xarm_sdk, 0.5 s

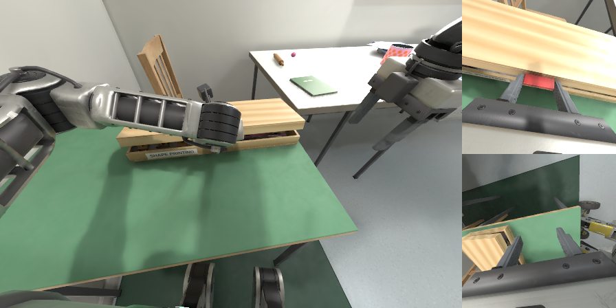R 396 -264 182, 8 7 -99, -97 -22 -9, 69. L 466 70 91, 70 15 -70, 22 -98 0, 60. Base. Head 4 47. Camera 120 6 385, 68 5 -73, 7 -100 0
right.set_servo_cartesian([395.8, -263.9, 182.1, -174.9, 2.7, -77.0])
right.set_gripper_position(531)
left.set_servo_cartesian([466.2, 69.9, 90.6, 179.8, -45.8, 12.7])
left.set_gripper_position(462)
base.move(0.0, 0.0, 0.0)
head.move(4.0, 46.9)

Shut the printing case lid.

right.set_servo_cartesian([395.5, -263.9, 182.4, -174.9, 2.7, -77.0])
left.set_servo_cartesian([464.1, 69.8, 86.0, 180.0, -44.9, 12.5])
left.set_gripper_position(401)
